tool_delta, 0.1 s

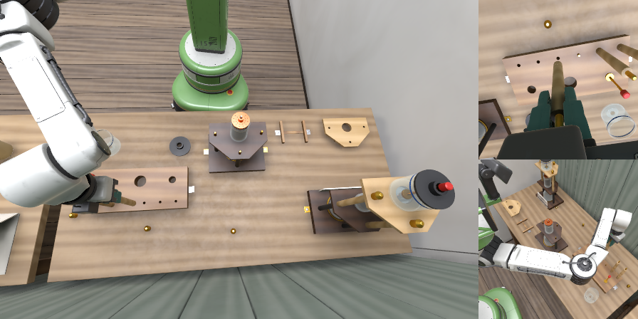R -284 561 77, 0 100 0, -100 0 -7, 17. Base. Camera 1541, 6 95 31, 100 -7 0

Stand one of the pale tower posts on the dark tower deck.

R504448475500500500483 B500500500
